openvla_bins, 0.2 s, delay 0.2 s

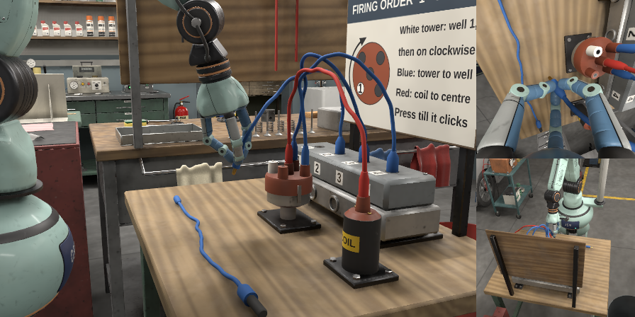R -4 -5 864, 23 92 33, 94 -12 -33, 8, tips 0 -8 144, 12 6 145, -12 7 145. Base. Camera 326, -1 -98 -21

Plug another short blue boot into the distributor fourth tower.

144 119 129 127 105 106 13 128 127 128 128 128 127 128 129 129 128 128 128
